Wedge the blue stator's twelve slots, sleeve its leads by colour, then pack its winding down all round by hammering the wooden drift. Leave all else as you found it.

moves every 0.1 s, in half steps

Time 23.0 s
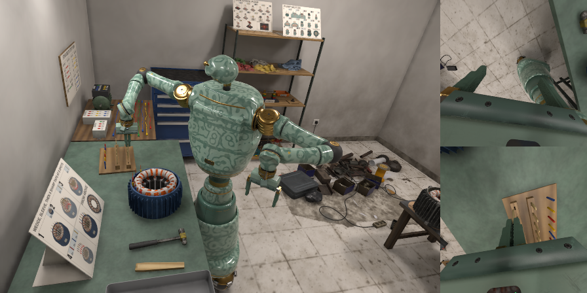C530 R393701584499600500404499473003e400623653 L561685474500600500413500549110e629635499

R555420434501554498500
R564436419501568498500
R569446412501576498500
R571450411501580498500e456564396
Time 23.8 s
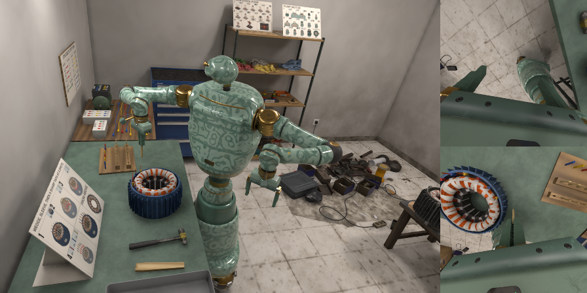C530 R422678548500600500432500573003e387638614 L561685474500600500413500549110e629635499

R585480415500578500500
R584500423498568499500
R577524433498554499500
R551556457498534499500e517516440
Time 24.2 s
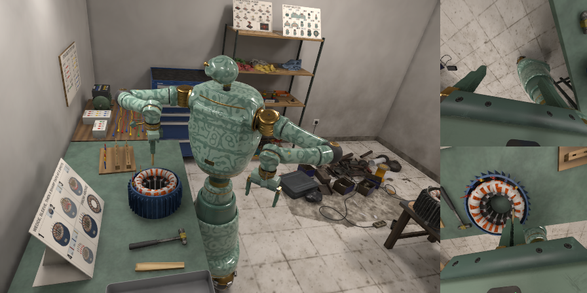C530 R439680533499600501470499596003e390634588 L561686474500600500413500549110e629635499

R526580481498516499500
R508572497
R503552503
R500536504
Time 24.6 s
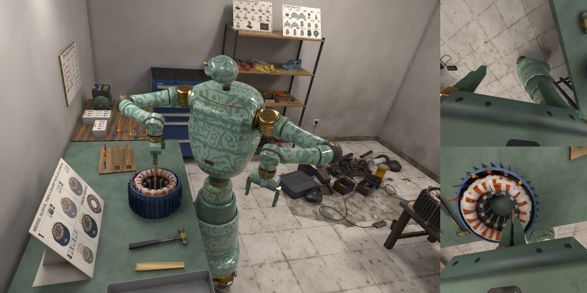C530 R441694532500600500474500597003e392642585 L561685474500600500413500549110e629635499

R501528503
R499516502
hold
hold
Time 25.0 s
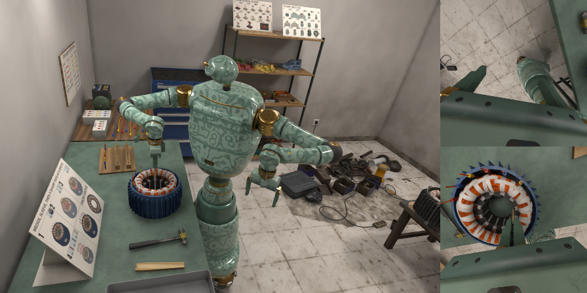C530 R441697532500600500474500597003e392644585 L561686474500600500413500549110e629635499

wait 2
R499504502
R498510504
R498512504
R499510502
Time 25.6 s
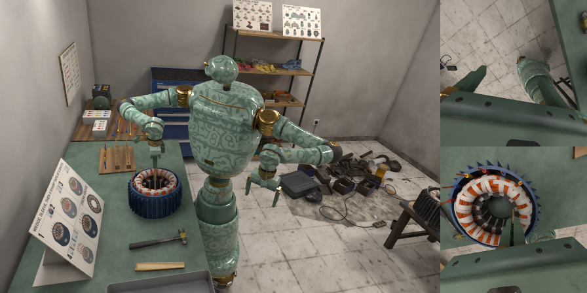C530 R441698532500600500474500597003e392645586 L561686474500600500413500549110e629635499

R499510502
R500510500
R500512500
R501514503
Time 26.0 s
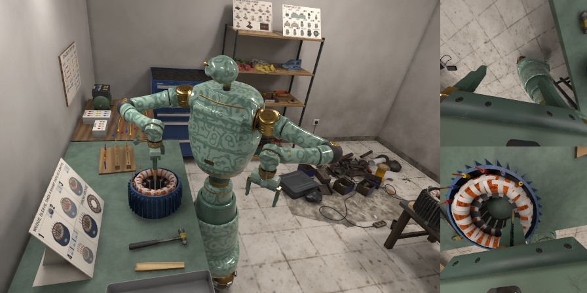C530 R441701532500600500474500597003e392647586 L561685474500600500413500549110e629635499

hold
hold
R500500500
hold
R500504500
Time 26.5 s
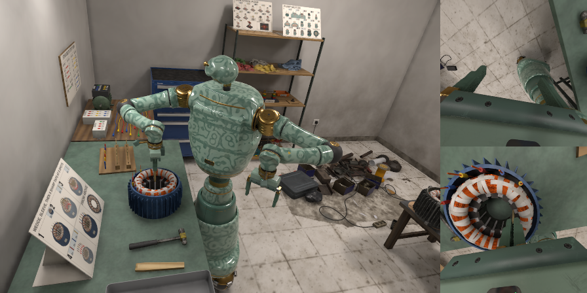C530 R441702532500600500474500597003e392648587 L561686474500600500413500549110e629635499

R500528500
R500554500501502498500
R499562502
R499556502500500500500e510540511
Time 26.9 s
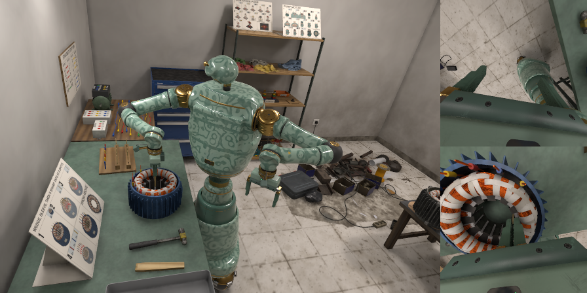C530 R441711532501600501475499597004e393653588 L561686474500600500413500549110e629635499

R500534500
hold
R500500500
hold
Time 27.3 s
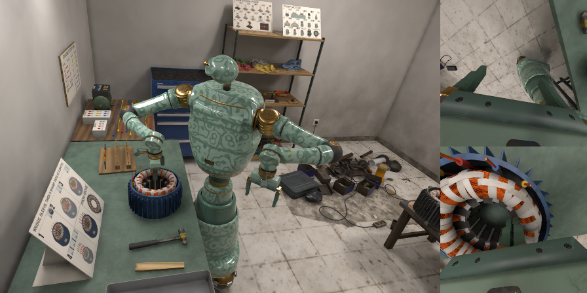C530 R441716532500600501475499597003e394657588 L561686474500600500413500549110e629635499

R499500502500500500510
R500498500500500500505
R499500502500500500500
R501498498498500499503
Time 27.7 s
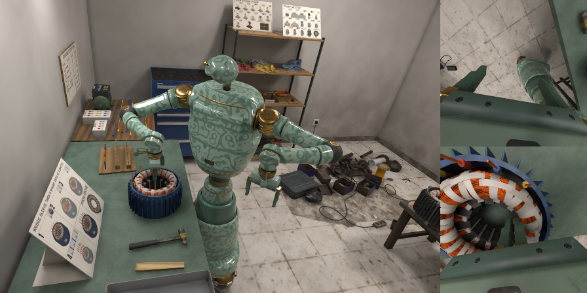C530 R441716532500600500475500597007e394657588 L561685474500600500413500549110e629635499

hold
hold
hold
hold
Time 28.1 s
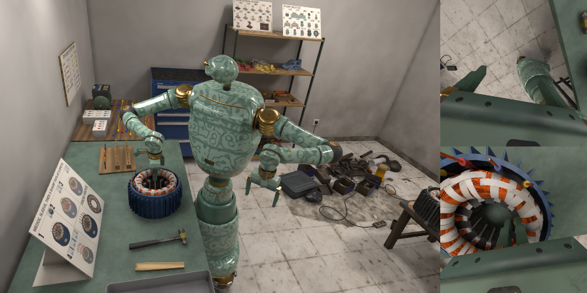C530 R441716532501600500475500597010e394657588 L561686474500600500413500549110e629635499

hold
R500476500
R500450500
R500420500
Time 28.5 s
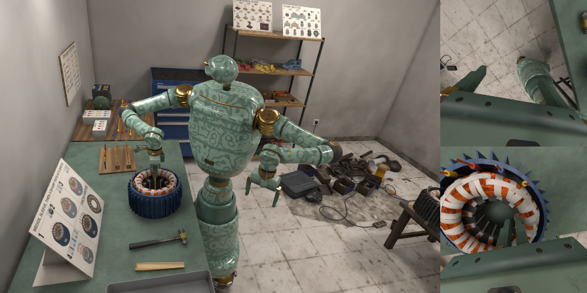C530 R441708532501600500475500597010e393653588 L561686474500600500413500549110e629635499

R494406504500494500500
R473422523500482500500
R449450548500468500500
R431478573500448500500
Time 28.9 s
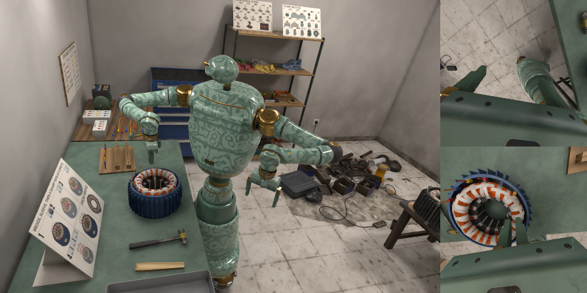C530 R433694538501600499458501591010e389643594 L561686474500600500413500549110e629635499

R421496586500432500500
R421508592502424501500
R422514595502422501500
R426516596500422500500
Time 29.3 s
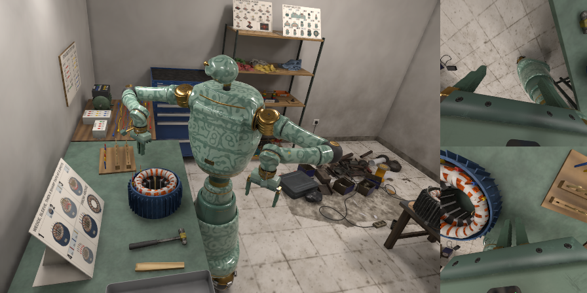C530 R418696555501600500421501561010e388640622 L561686474500600500413500549110e629635499

R427516597499422502500
R427518597499422502500
R429518598502422501500
R429518598502424501500
